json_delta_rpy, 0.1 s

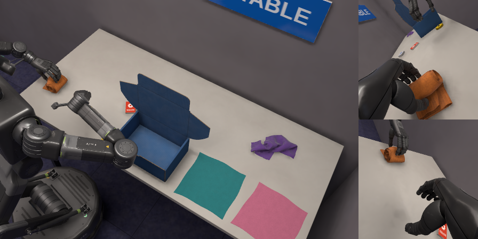R 320 -32 938, 8 11 -99, 58 80 14, 70, tips 15 4 125, 21 89 126, 4 89 125, -13 90 122, -28 91 109. L 347 299 846, 14 -33 -93, -36 86 -36, 49, tips 15 -15 125, 21 -79 126, 4 -80 126, -13 -80 122, -28 -83 109. Base. Camera -155 -1068 2297, 45 39 -81, 69 -72 4

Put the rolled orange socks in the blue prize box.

{"left": {"position": {"x": -0.9, "y": 3.4, "z": 0.5}, "rotation": {"roll": 0.9, "pitch": 0.5, "yaw": 0.0}, "grip": 0.58, "thumb": {"thumb_x": 0.5, "thumb_y": 1.5, "thumb_z": 0.0}, "index": {"index_x": 0.0, "index_y": -1.4, "index_z": 0.0}, "middle": {"middle_x": 0.0, "middle_y": -2.4, "middle_z": 0.0}, "ring": {"ring_x": 0.5, "ring_y": -1.6, "ring_z": 0.0}, "little": {"little_x": -0.1, "little_y": -1.3, "little_z": 0.0}}}
